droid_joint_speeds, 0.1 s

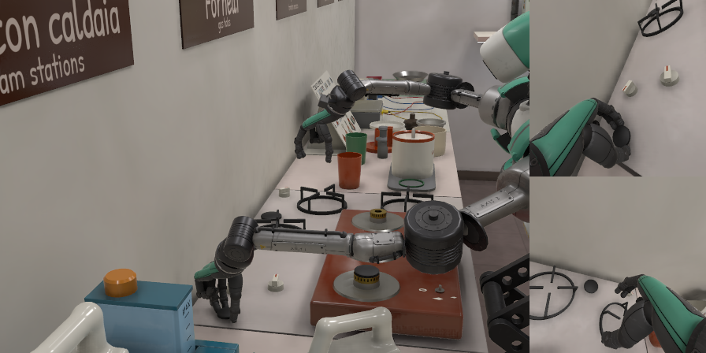R joints 107 53 -85 103 -120 88 -107, 596 -235 189, 0 1 -100, 91 -42 0, 71, tips 15 3 124, 24 90 125, 6 90 125, -10 41 66, -21 39 59. L joints 78 39 -58 47 94 -62 -49, 688 311 15, 0 -1 -100, -71 70 -1, 35, tips 15 -18 124, 24 -67 126, 6 -69 125, -10 -41 66, -22 -39 59. Torso joints 181. Base. Camera 327 1400 644, 23 -93 -29, -97 -23 -3

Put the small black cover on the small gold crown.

[0.00, 0.00, 0.00, 0.01, 0.00, 0.00, 0.00, 0.26, 0.000, 0.000, 0.000, 0.000, 0.000, 0.000, 0.000, 0.000, 0.000, 0.000, 0.000, 0.000, 0.000, 0.000, 0.000, 0.00, 0.01, 0.00, 0.01, 0.00, 0.00, 0.01, 0.80, 0.000, 0.000, 0.000, 0.000, 0.000, 0.000, 0.000, -0.013, 0.002, 0.000, 0.000, 0.000, 0.000, 0.000, 0.000, 0.000, 0.000, 0.000, 0.00]
